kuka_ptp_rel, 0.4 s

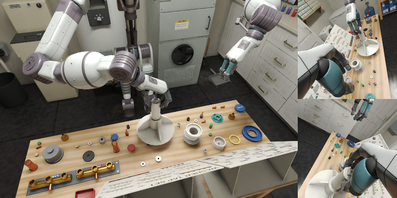R joints 56 36 -55 112 74 -71 -19, 556 7 254, -1 1 -100, 18 98 1, 32, tips 22 31 153, 34 84 155, 9 83 155. L joints 47 80 -42 117 100 -58 -30, 527 359 330, 0 0 -100, -53 85 0, 39, tips 21 -28 153, 34 -87 155, 9 -88 154. Torso joints 564. Camera 1079 -138 835, -68 15 -72, 23 97 -2

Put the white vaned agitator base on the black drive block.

R: PTP_REL {A1 -0.63, A2 -0.06, A3 -0.26, A4 -0.50, A5 -0.45, A6 0.62, A7 -0.62}
R: GRIP(17.9)
L: GRIP(39.0)
